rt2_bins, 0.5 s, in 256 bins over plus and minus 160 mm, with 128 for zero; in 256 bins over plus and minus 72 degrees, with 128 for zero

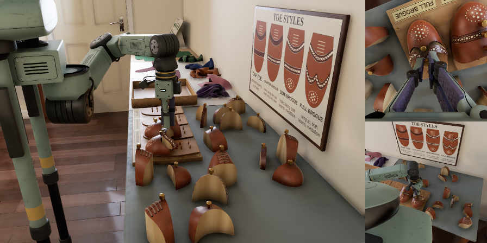R 514 0 921, 0 0 -100, 43 90 0, 9. Base. Camera 309 -907 1312, 25 89 -39, 96 -28 -1

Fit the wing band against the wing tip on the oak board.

0 125 128 119 128 128 126 255 128 128 128
